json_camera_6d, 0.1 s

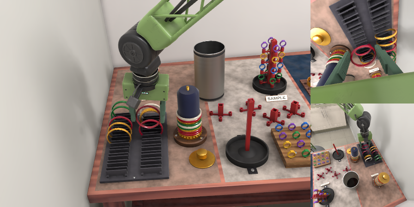R -20 41 925, 3 73 68, -99 -5 9, 68. Base. Camera 1515, -10 -82 -57
{"arm": {"position": [-0.020, 0.041, 0.925], "rotation": [-0.103, 0.677, -0.728, -0.994, -0.051, 0.094], "gripper": 0.068}, "base": [0.000, 0.000, 0.000]}

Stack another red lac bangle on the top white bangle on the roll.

{"arm": {"position": [-0.022, 0.023, 0.914], "rotation": [-0.208, 0.566, -0.798, -0.977, -0.161, 0.140], "gripper": 0.065}, "base": [0.000, 0.000, 0.000]}
